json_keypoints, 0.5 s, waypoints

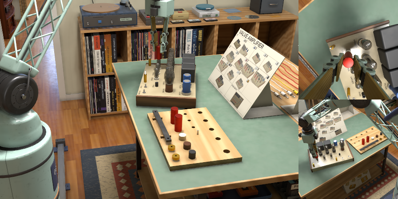R 682 524 171, 0 0 -100, 72 -69 0, 28. Camera 233 -1270 809, 19 87 -45, 98 -22 0
{"arm": {"points": [682.3, 524.5, 290.8, 664.4, 540.9, 170.9, 699.1, 507.7, 170.8]}}

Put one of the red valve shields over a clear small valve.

{"arm": {"points": [682.2, 524.6, 255.6, 675.0, 531.4, 135.6, 689.3, 517.4, 135.6]}}
